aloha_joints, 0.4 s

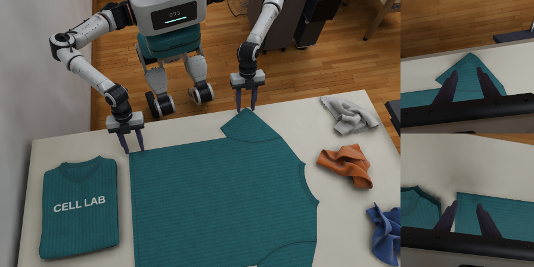R joints 116 47 -117 81 -85 72 -136, 611 -338 854, 33 -7 -94, 20 98 0, 50. L joints 118 30 -117 87 -78 65 -139, 595 153 854, 33 -7 -94, 20 98 0, 50. Torso joints 196. Base. Camera 1138 -237 1871, -43 15 -89, 35 94 -2
[2.055, 0.527, -2.046, 1.512, -1.362, 1.127, -2.422, 0.39, 2.027, 0.813, -2.035, 1.417, -1.481, 1.249, -2.375, 0.39, 0.196, 0.000, 0.000, 0.000]

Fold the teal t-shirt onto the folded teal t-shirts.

[2.003, 0.517, -2.062, 1.506, -1.406, 1.075, -2.403, 0.39, 1.973, 0.810, -2.044, 1.410, -1.513, 1.192, -2.365, 0.39, 0.196, 0.000, 0.000, 0.000]
